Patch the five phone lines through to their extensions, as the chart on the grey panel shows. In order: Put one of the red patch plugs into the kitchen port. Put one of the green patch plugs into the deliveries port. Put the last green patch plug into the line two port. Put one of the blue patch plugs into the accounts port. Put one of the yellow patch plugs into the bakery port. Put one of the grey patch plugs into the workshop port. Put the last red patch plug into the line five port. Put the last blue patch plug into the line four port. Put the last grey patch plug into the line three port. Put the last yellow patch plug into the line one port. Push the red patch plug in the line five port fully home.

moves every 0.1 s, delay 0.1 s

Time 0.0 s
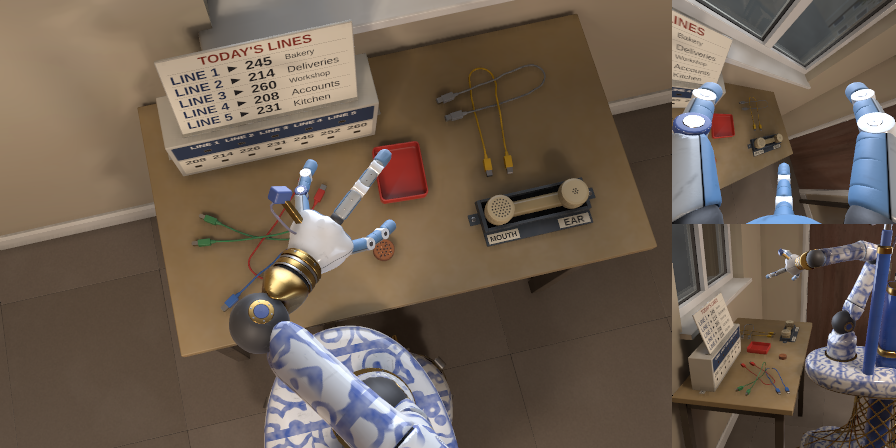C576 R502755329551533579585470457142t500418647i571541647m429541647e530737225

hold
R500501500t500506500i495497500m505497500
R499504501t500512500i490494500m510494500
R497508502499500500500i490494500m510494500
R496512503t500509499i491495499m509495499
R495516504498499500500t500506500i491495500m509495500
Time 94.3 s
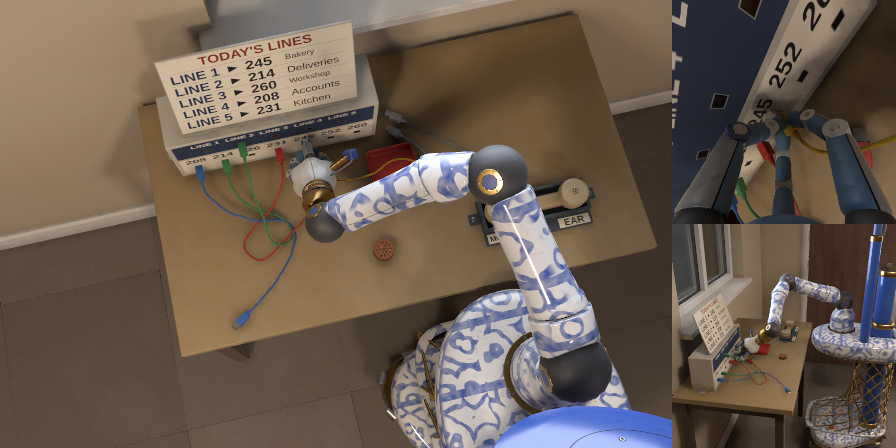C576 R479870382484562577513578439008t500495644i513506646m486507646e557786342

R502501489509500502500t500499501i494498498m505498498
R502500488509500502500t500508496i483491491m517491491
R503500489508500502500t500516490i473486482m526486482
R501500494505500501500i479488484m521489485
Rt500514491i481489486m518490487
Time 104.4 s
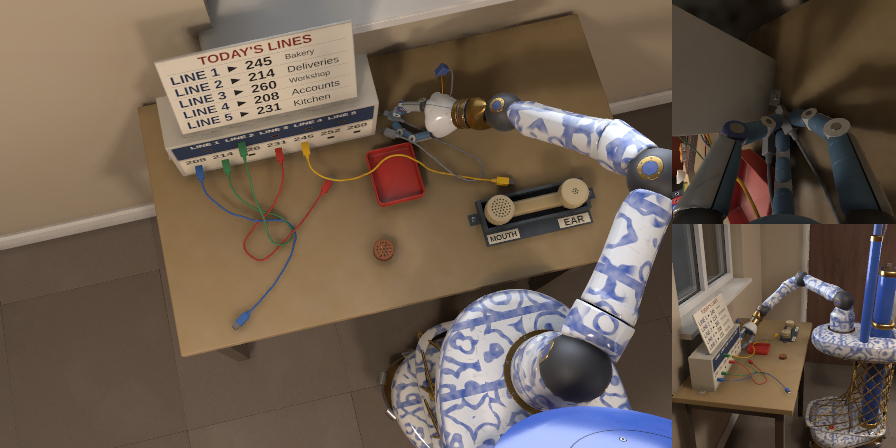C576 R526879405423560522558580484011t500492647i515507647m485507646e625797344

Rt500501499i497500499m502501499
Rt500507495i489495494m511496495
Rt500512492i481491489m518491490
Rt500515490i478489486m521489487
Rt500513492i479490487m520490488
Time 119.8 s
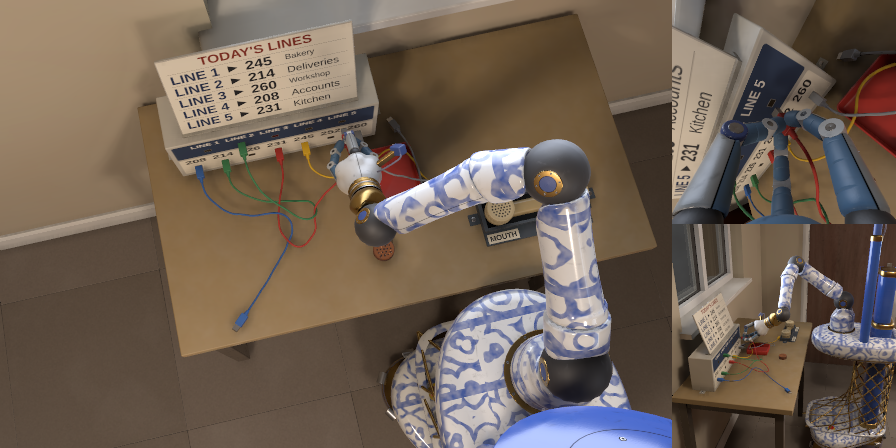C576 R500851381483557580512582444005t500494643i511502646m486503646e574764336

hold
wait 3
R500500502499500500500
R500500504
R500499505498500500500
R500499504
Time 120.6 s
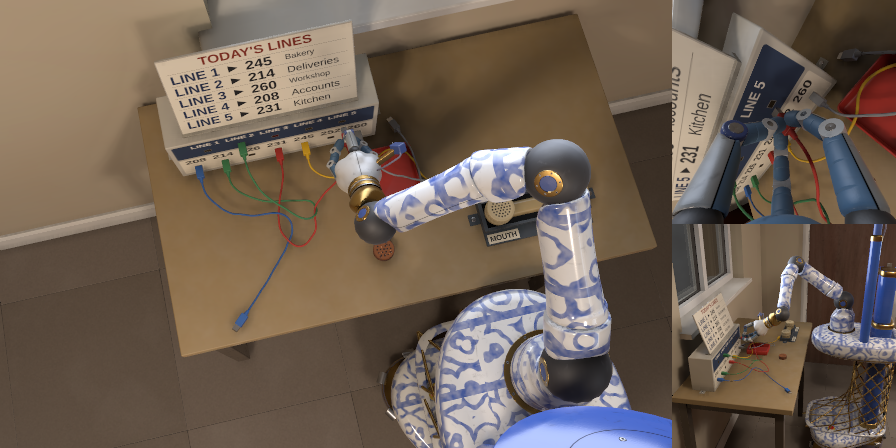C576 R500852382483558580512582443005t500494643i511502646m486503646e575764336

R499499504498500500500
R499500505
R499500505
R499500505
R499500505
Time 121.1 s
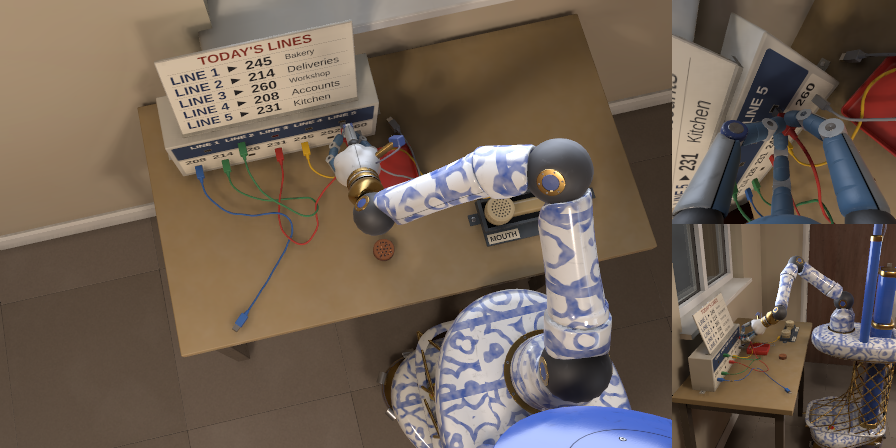C576 R499851384483560578511580441005t500494643i511502646m486503646e575765337

R500499505
R500499505
R499499505
R499500506
R499500506
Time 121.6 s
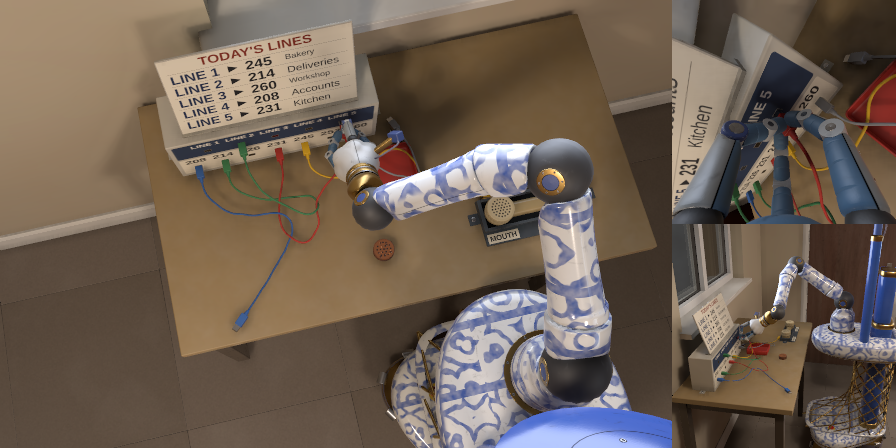C576 R498851386483560578512580441004t500495642i511503646m486503646e575765337

R499500506t500508496i478491486m523492486
R499500507
R499500508t500507496
R500500501500500500500
hold
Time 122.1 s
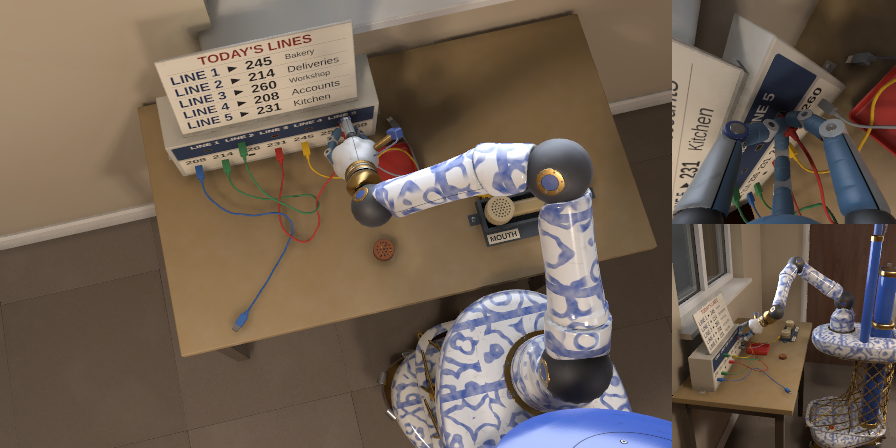C576 R498851387483560578512580441004t500496642i511503646m487504646e575765337

Rm524491486
hold
hold
hold
R501500501500501500500t500505497i483493490m518493490
R501500500t500502499i494497497m507498497
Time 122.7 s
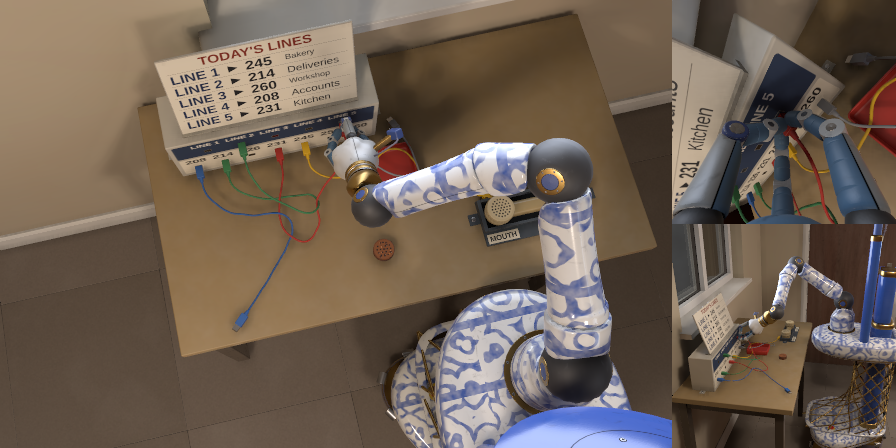C576 R498851387483560578511580441004t500495642i512503646m487504646e575765337

R501500499501500500500t500499500i500501500m499500500
R501500497503500500500t500499500i501501500m499501500
R502500493505500500500t500498500i501501500m499501500
R502499490506500501500t500496502i493500497m507500497
R502498489507500501500t500504498i483494491m518494491
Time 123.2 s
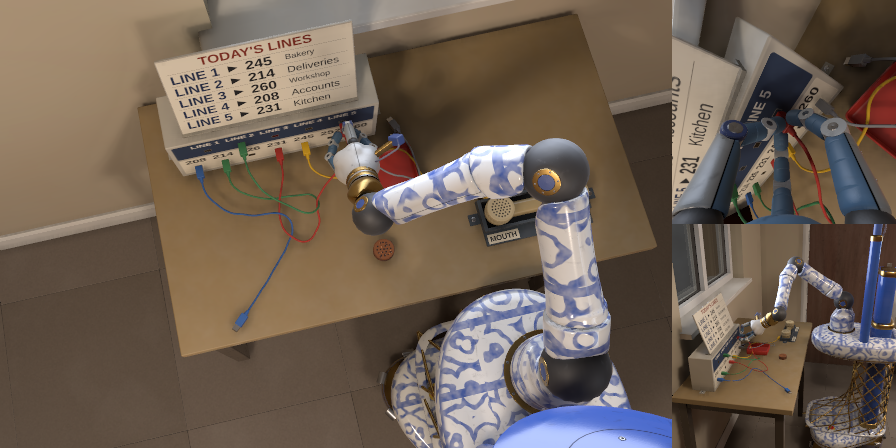C576 R499851384483555582511584446009t500493643i513504646m484505646e573765337

R502499490506500501500t500512494i475489484m525489484
R501499494504500501500m520490487
Ri483491488m515492490
R500500501t500512493i483490487m516491489
Rt500498503i501501503m498502504
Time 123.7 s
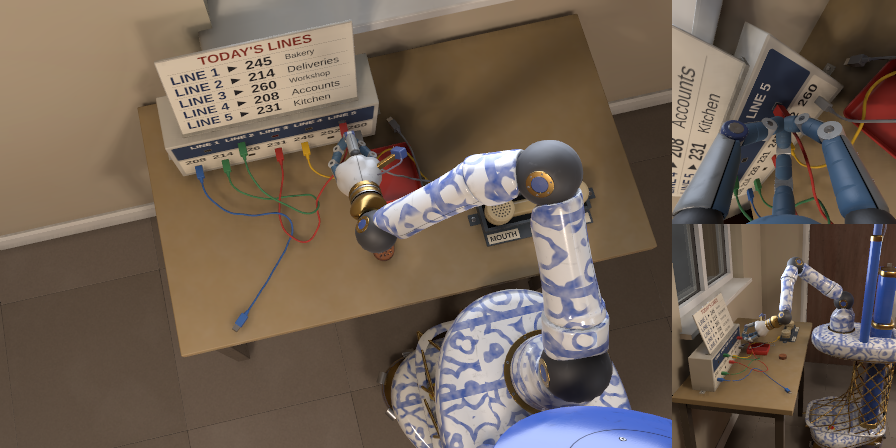C576 R500851382482549585510587452000t500494643i505503643m494503643e571765336

hold
hold
Rt500503501i497498501m502500502
Ri496498500m503499501
Rt500504500m504499501
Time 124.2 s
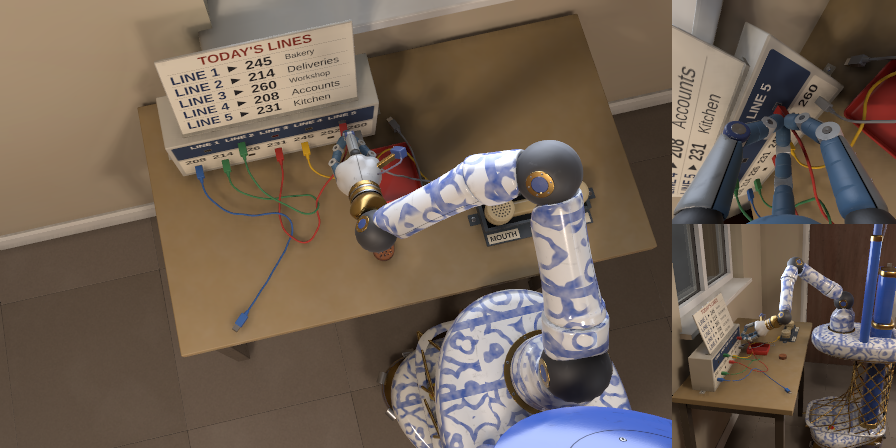C576 R500850382482549585510587452000t500492647i507504648m492503647e571765336

Rt500503498i495497497m504499498
Rt500505497i493496496m506498497
R500501504t500506497
R499500506
R499500507t500505498
R498500509t500505498
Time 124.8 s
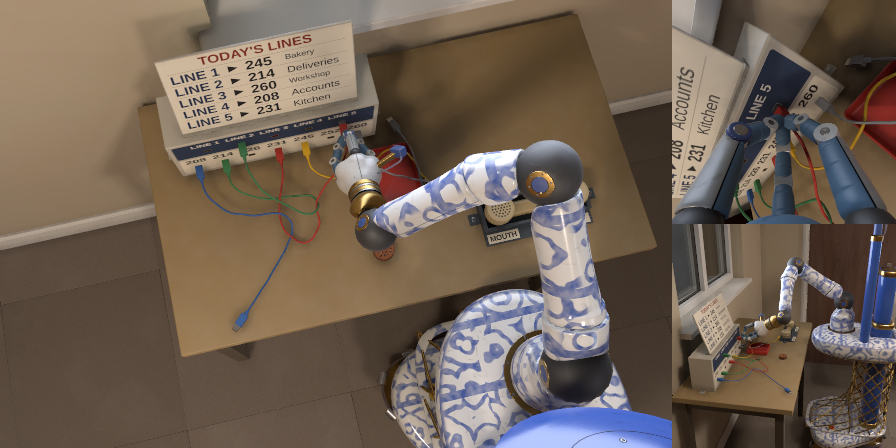C576 R499850382482550585510587451000t500493647i506505648m493503647e572765337

R498500511t500504498
R498501512
R497501512
R497502513m504497498
R498504508500500500500m504498498
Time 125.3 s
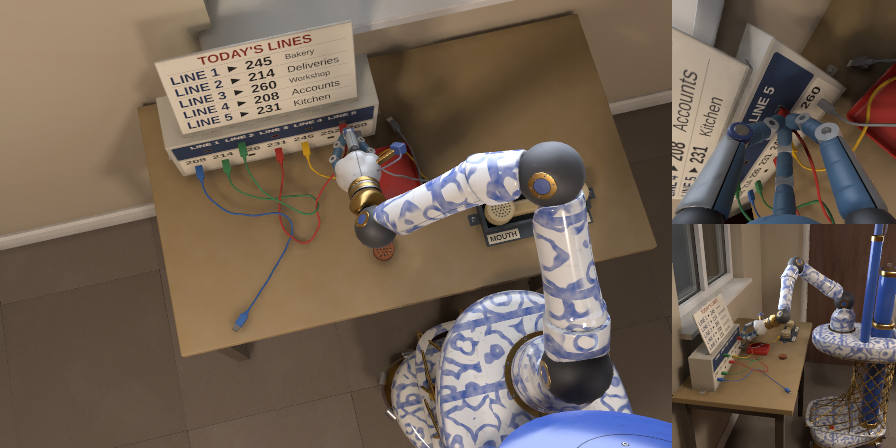C576 R499850385483550585510587451000t500492647i507504648m494502646e572766337

R499502502t500505497
Rt500505497m504501498
R499502501
Rt500504498m504502499
R498502503
R498502504
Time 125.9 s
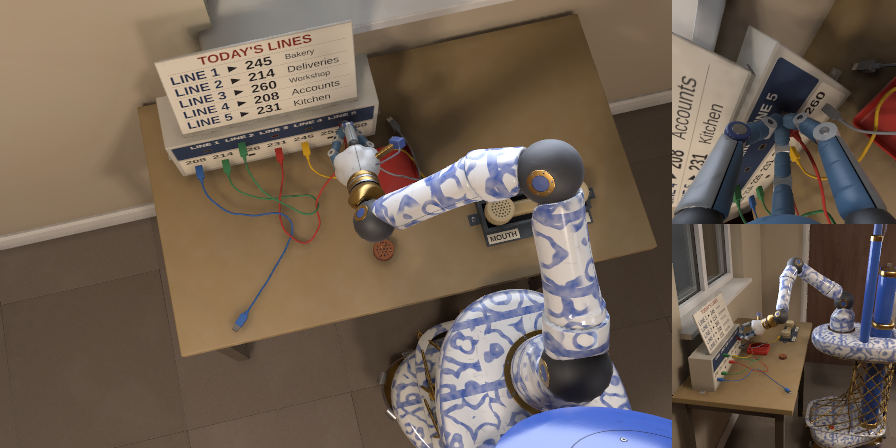C576 R499850386483549585510587452000t500491647i507503647m494501645e572766337

R498502504m503502499
R498502504
hold
R499502502
Rt500503497m503503499
hold
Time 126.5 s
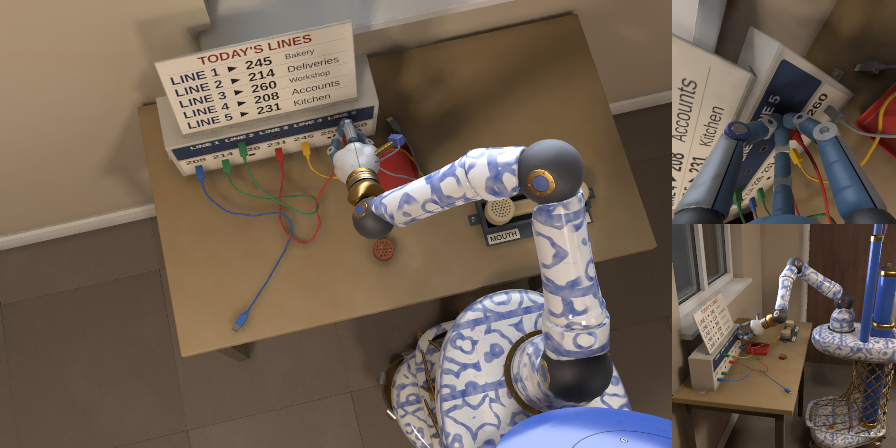C576 R499850387483549585510587452000t500491647i507502647m493501645e572766337

Rt500503498
Rm502503500
R500501501t500497500i499501498m497506501
R501500500t500489500i507506499m490511502
Rt500485500i511508499m486513502
Ri511507500m486512503
Rt500494500m487512504
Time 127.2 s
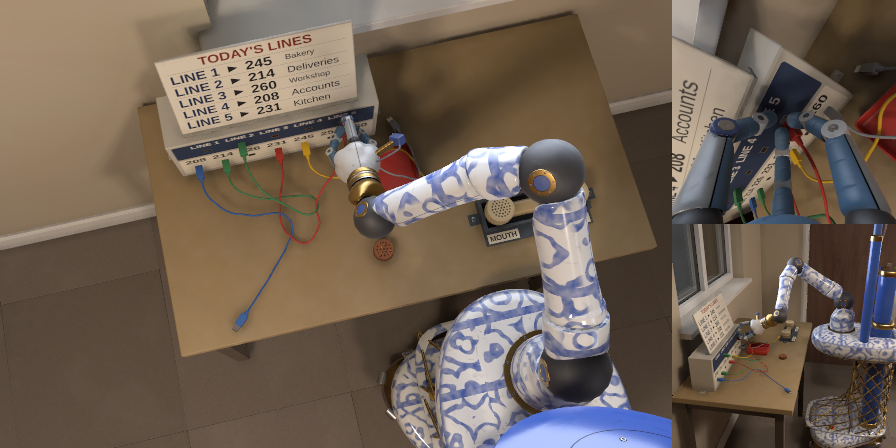C576 R499849387482549585510587452020t500479646i515509646m486505644e572766337

Rm490511504
R500502498t500499501m491512504
R501502495t500500501m495507502
R501502491m502499500
R501502488t500501500m504496499
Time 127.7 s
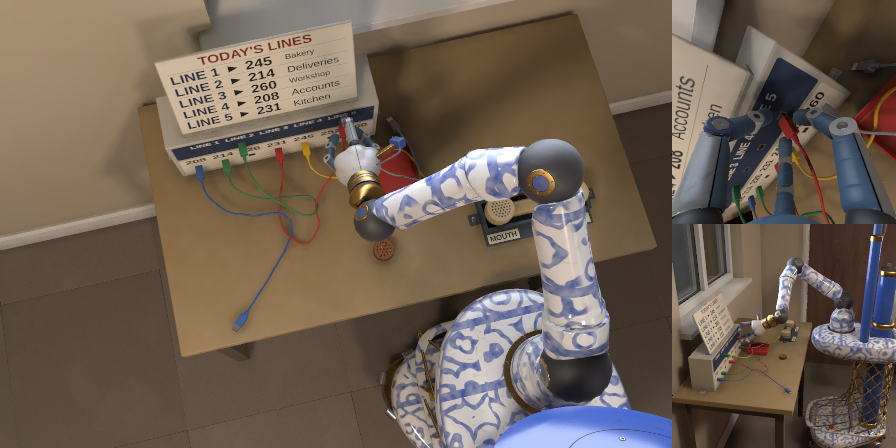C576 R499850385483550585510587452032t500477647i518510646m476516648e572766337

R501502489m505495499
R501501492t500501500
R501500496
Rm501499500
hold
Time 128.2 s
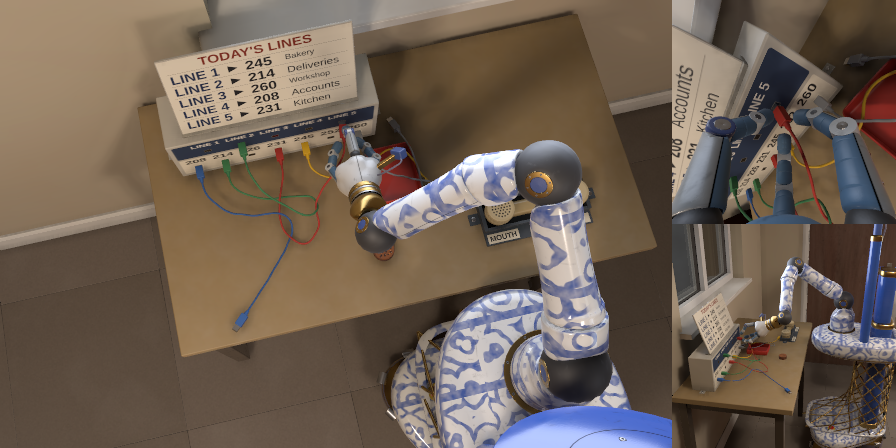C576 R500851381483550585510587452027t500478647i518510646m481511647e571765336

R500500500
R500500499t500504500i497499500m503498500
R500501497t500505500i497498501m505497500
R500501497t500505500i497498501
R500500498t500505500i496498500m505497500
Rt500505500i495497500m505497500
Rt500505500i495497500m505497500
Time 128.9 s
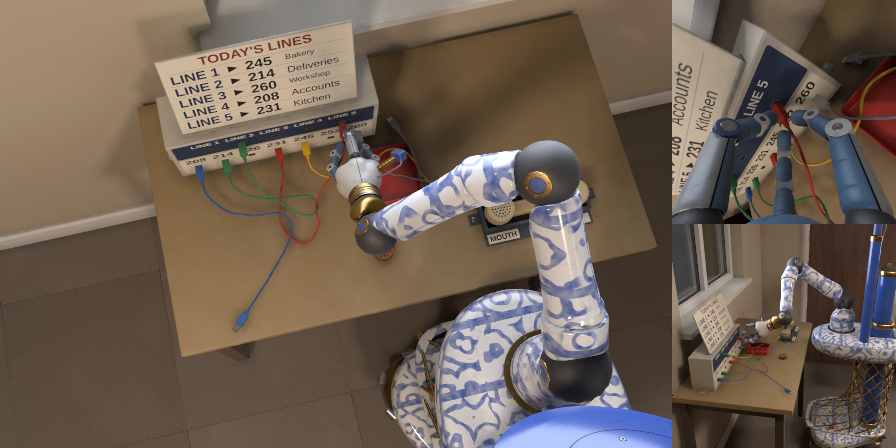C576 R500851380483550585510587451016t500485647i514508647m486508647e571765336

Rt500505500i495497500m505497500
R500500501t500505500i495497500m506497500
Rt500505500i495497499m506497499
R500500501t500505500i495497500m501499499
Rt500505500i495497500
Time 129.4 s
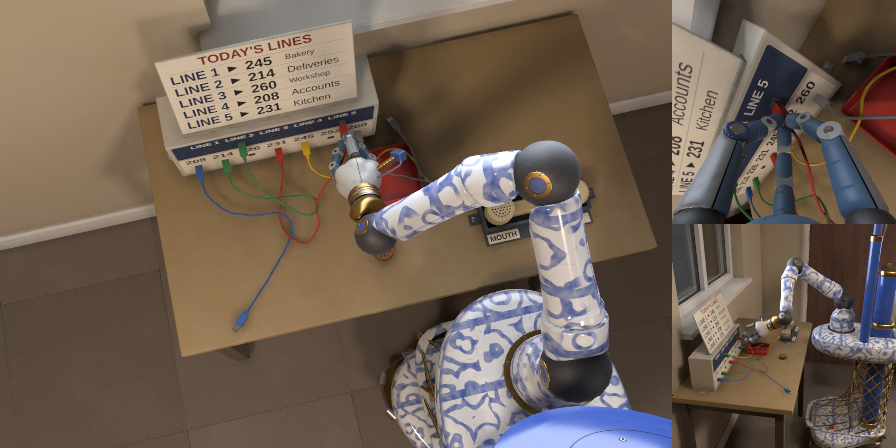C576 R499851380483550585510587451001t500492647i508504647m492505648e571765336

Rt500506499i495497499
Rt500507499i493496498
Rt500507497i492494495m508495497
Rt500515491i481487487m519489489
Rt500513492i483488488m517490490
